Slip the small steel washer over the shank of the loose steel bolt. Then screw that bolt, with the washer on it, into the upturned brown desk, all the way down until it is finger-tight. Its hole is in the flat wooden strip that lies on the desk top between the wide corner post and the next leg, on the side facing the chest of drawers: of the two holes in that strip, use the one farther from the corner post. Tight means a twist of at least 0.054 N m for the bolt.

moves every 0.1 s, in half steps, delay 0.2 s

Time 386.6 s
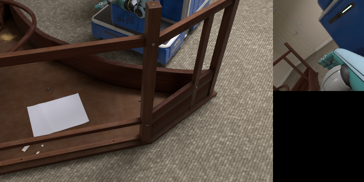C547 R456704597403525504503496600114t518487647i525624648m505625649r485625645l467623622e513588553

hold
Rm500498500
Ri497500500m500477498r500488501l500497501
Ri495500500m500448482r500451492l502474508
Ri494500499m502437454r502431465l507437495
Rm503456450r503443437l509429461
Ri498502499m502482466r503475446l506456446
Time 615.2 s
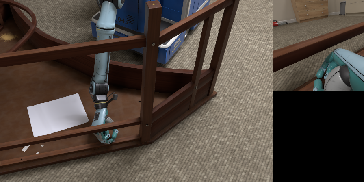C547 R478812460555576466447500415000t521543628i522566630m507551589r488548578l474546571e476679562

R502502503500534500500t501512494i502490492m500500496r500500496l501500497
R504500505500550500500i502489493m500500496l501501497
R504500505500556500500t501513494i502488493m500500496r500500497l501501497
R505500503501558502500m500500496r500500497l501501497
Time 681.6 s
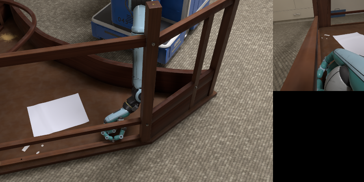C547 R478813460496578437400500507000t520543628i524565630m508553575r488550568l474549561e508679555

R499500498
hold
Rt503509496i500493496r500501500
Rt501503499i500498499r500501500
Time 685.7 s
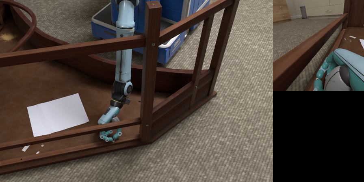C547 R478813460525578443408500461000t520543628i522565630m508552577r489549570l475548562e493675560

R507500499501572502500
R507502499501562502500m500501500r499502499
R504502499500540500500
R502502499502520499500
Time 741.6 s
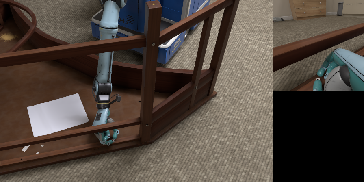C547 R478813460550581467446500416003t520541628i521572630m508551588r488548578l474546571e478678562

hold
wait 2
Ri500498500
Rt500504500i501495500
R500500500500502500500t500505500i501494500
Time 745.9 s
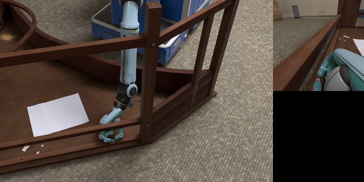C547 R478813460522581445407500462005t520539629i521571630m508552580r488550570l474548564e496676560

R494500499500446500500m500500502r500500502e444506507
R496498498500448500500m500501502r500500502l500500502e441494481
R497500500500448497500l500500502e439492472
R499500498500450497500r500499502
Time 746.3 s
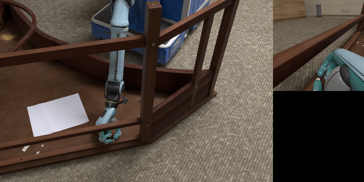C547 R478813460538581455424499435003t521540628i521572630m507551587r488549576l474548567e487678565

R497500500500464497500l500500502
R498500501502480499500l501500501
hold
Rl501499501
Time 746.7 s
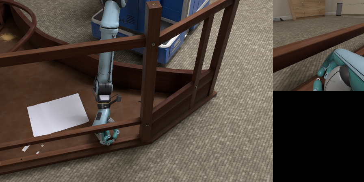C547 R478813460549581467445499416003t521540628i521572630m507552588r488548578l474548569e478677561

hold
hold
Rt500503500i500497500
Rt500505500i500495500
R500500500500502500500
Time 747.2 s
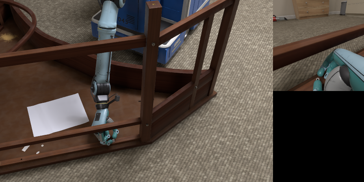C547 R478813460550581469448500415003t521540628i521572630m507552588r488548579l475547571e477677560

Rt500504500i501495500
Rt500498500i501495500
Ri501495500
R502500499500502500500t500503498i500498498r500500499
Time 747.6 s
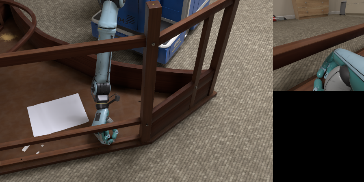C547 R478813460550581469447500415000t521544629i522567630m507552588r488548579l475547571e477677561

R501500502500504500500t501509496i501494495m500500497r500500497l500500498
R502500503500520500500t502514493i502490492m500500496r500500496l501500497
R501500502500538500500i502488492
R502500503500550500500t502514493m500500496r500500496l501501497
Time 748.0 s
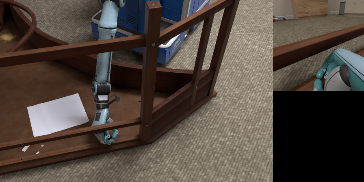C547 R478813460550581468446500416000t520543628i522566630m507552588r488548578l475547570e477677561

R505500503500554500500i503487493m500500496l501500497
R505500503500554500500m500500496r500500497l500500497e557490491
R506500501500556500500i502487492m500500496r500501497l500500497
R504498499501560502500
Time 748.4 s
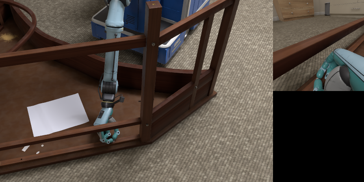C547 R478813460541580457428500431000t520544628i523566630m508552582r489548573l475547566e485676563

R504498499500562503500m500500497r500501497l500501497
R505498496500566503500m500500497r499501497
R505498496501570502500
R505498496501572502500t505513494m500501498r499501498l500501499
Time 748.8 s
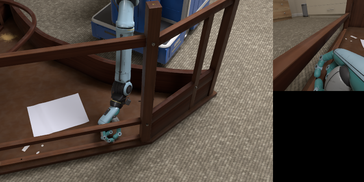C547 R478813460525580446409501459000t519545627i529564631m508552578r489548570l475548563e494674559

R505498496501570502500
R504500499501556502500
R503500498503536500500i496488491r500502499l500501500
hold
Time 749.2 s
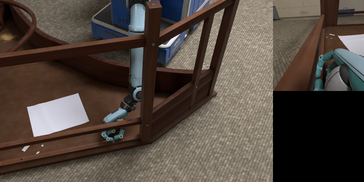C547 R478813461502580440400500498000t519544627i529564631m508553575r488549567l474549561e506676554

hold
R498502501500500500500t505515492i502488492
hold
R499500498
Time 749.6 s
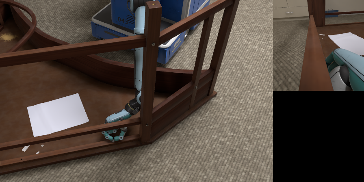C547 R478813460492581442401500513000t521543629i522565630m508553575r488551566l474550561e509679554

Rt503511494i502491495
Rt501504498i501497498
Rt500499500i500501500
hold
R499500498500494500500t500498500
R496500498500472500500i500502500
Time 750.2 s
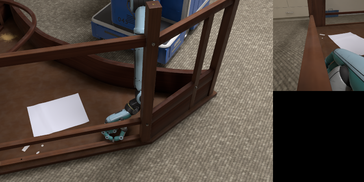C547 R478813461493581442401500513000t521543629i522565630m508553575r488551566l474550561e509679554

R493500498500448500500t500496500i499506500m500499506r500498505l501498503e459470507
R493498498500432500500t499498500i499505500m500498509r500498504l500499503e441470519
R496500501499430498500t499500500m500498509r500498508l501498506e435482531
R497500502499434498500m500500503l500499503
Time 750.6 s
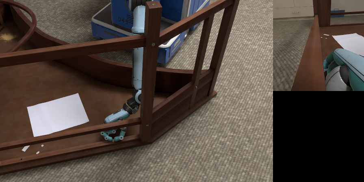C547 R478813460500581441400500500002t521541629i522568630m508553576r488550568l474549561e506677554

R497500502499438498500t500501499m500500503
R496500501500440500500m500500503r500500502l500500502
R496500498500442500500m500500503r500500503
R494500499500444500500m500501502e443516531
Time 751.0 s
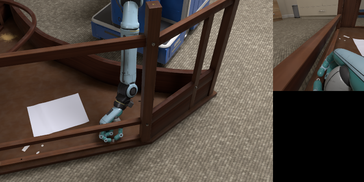C547 R478813460522581445407500462003t520540628i521571630m508551584r488548575l474547566e496675559

R494500499500446497500m500501502l501500502e442508511
R496500498500446497500e441504496
R498500497500446497500
R497502500500450500500l500499501
